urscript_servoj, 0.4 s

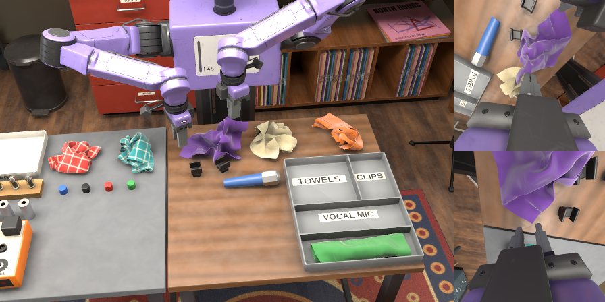R joints 125 55 63 136 -46 -94 -9, 333 -160 67, 1 0 -100, 93 38 0, 27. L joints 144 17 64 115 -18 -82 33, 330 2 152, 0 0 -100, -91 -41 0, 1. Torso joints 617. Base. Camera 1461 -80 1177, -69 4 -72, 8 100 -2
servoj([2.1897, 0.9654, 1.0998, 2.3815, -0.7966, -1.6424, -0.1601]) # right
rq_move(182) # right
servoj([2.5200, 0.3022, 1.1208, 2.0091, -0.3220, -1.4257, 0.5829]) # left
rq_move(252) # left
set_torso([0.617])
set_base([0.000, 0.000, 0.0000])

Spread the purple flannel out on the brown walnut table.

servoj([2.1497, 0.9544, 1.0804, 2.3756, -0.8529, -1.6092, -0.1758]) # right
rq_move(190) # right
rq_move(248) # left
